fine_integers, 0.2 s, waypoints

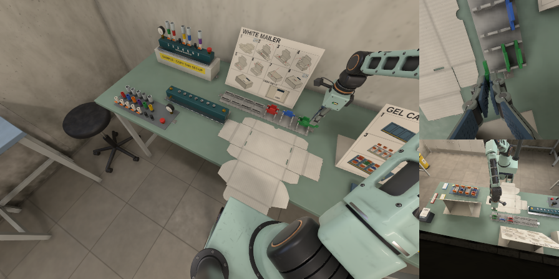R 605 -29 112, -1 0 -100, 100 -1 -1, 5. Base. Camera -21 168 703, 45 25 -86, 48 -88 0
60483,-2872,11160,-22309,-22099,117,496,0,0,0

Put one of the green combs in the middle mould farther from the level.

56582,-6155,12160,-22285,-22068,61,4,1,-49,0
